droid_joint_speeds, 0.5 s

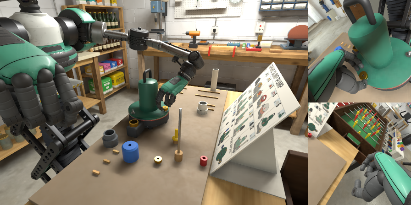R joints 86 73 -62 100 78 -75 22, 536 -360 1124, 0 1 -100, 100 7 0, 14, tips 18 26 107, 17 68 108, 7 43 74, -10 41 66, -22 39 60. L joints 85 25 -93 47 129 -94 -98, 514 138 919, -18 1 -98, 51 86 -9, 31, tips 15 -24 124, 24 -70 125, 6 -70 125, -10 -41 66, -21 -39 59. Torso joints 290. Base. Camera 753 -484 1254, -38 82 -43, 91 41 -3

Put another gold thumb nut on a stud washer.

[0.00, 0.00, 0.00, 0.00, 0.00, 0.00, 0.00, 0.85, 0.000, 0.000, 0.000, 0.000, 0.000, 0.000, 0.000, 0.000, 0.000, 0.000, 0.000, 0.000, 0.000, 0.000, 0.000, 0.15, 0.41, 0.01, 0.74, 0.06, 0.59, 0.81, 0.60, 0.000, 0.004, 0.000, 0.000, -0.004, 0.000, 0.000, -0.004, 0.000, 0.000, 0.000, 0.000, 0.000, 0.000, 0.000, 0.001, 0.000, 0.000, 0.000]
